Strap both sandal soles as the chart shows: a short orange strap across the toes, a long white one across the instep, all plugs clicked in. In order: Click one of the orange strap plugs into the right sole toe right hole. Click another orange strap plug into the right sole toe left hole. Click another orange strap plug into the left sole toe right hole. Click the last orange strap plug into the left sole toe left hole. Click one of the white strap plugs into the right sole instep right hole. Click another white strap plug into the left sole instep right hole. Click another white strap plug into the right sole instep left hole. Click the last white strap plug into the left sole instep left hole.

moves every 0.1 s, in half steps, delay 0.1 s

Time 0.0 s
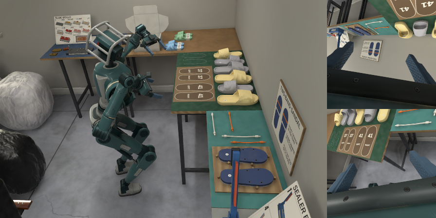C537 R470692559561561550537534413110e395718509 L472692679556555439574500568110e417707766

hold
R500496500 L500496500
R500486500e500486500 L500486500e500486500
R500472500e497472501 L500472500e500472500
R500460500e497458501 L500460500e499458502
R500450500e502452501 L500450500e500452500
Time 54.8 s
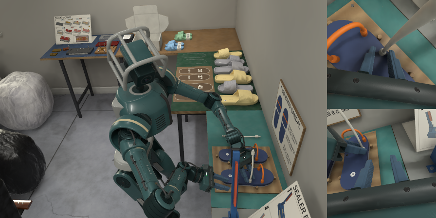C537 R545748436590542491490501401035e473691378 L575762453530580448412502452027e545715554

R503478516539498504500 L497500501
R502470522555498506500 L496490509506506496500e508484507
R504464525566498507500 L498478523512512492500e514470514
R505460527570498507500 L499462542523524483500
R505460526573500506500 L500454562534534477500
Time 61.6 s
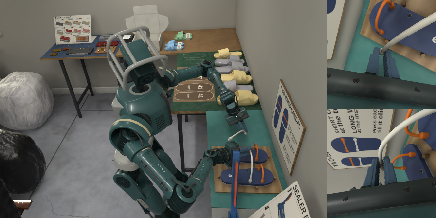C537 R579738476593520531492593465011e494705395 L581741513541588476409538486011e542689598

R499540491427498507500 L482524478454454526500
R497538486427498507500 L485526482457456523500
R494536481427500507500 L492520488468466518500
R494536476428500505500 L496514494478480513500
R495532473430498506500 L499506497489490507500
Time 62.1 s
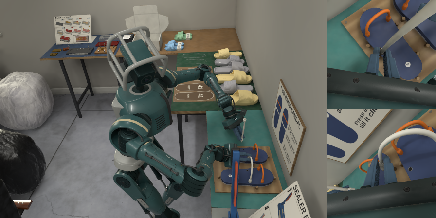C537 R578748473591539511489550414011e505692403 L576747508536583458420505441011e538697602

R495528473437498504500e530474541
R495520479452500503500
R495512485467500503500
R499506491
R499502497496500500500
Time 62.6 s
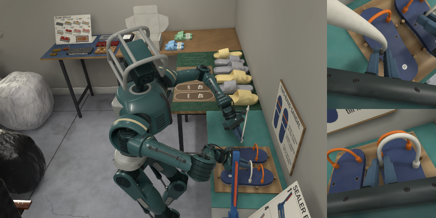C537 R577754466590543491490502401011e512687412 L576748507536582455422500437011e537698603

hold
hold
hold
hold
hold
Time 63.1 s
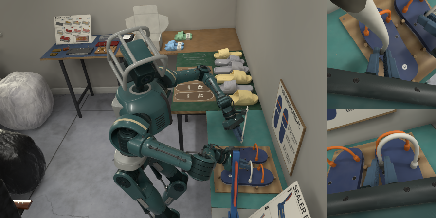C537 R577755466590543490490500401012e512687412 L576748507536582455422500437011e537698603

hold
hold
hold
hold
R500504500
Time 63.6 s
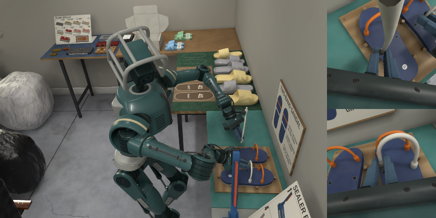C537 R577755466590543491490500401012e512687412 L576748507536582455422500437011e537698603

R500510500
R499514502
R499518502
R499518502
R501520503
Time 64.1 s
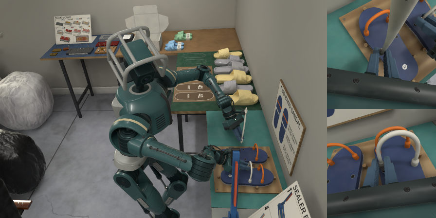C537 R577757466590543490490500401012e512689413 L576748507536582455422500437011e537698603

R500522500
R500526500e496528500
R500528500e491532495
R501528498e493528497 L503502499
R501522498
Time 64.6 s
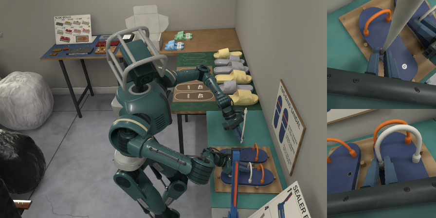C537 R577761466591541490489500401012e511694413 L576748507536582455422500437011e537698603

hold
hold
hold
R501514498
R501506498
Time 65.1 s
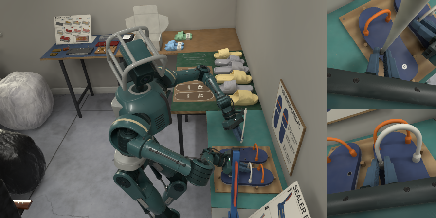C537 R577761467591540490490500401012e511695413 L576748507536582455422500437011e537698603

R501496498
R501490498
R500488500
hold
hold
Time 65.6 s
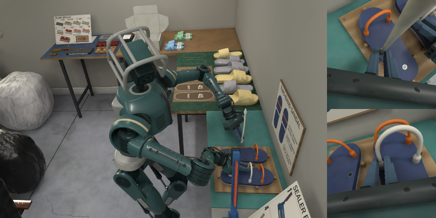C537 R577759466590543491490500401012e511693412 L576748507536582455422500437011e537698603

R502498501
hold
R500500500
R500504500500500500507
R500506500 L498502493
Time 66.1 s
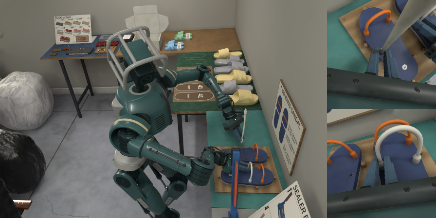C537 R577759466590543491490500401012e511693412 L576748507536582455422500437011e537698603

R500506500500500500519 L497506480
R500506500 L500514460498500499500
R500504500500500500514 L503522439e525520450
L509530431496500499500e527522440
R498500499 L513532432497500497500
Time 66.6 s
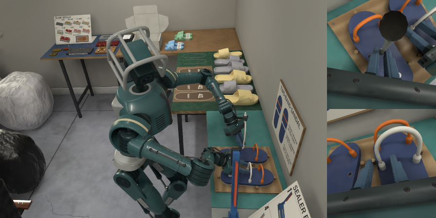C537 R577760466590543491490500401035e511694412 L577752497536581455422500437011e540701596

R489496500 L510528450
R478490502 L507518469498500499500
R456480503 L503508486
R438472505
R423468505
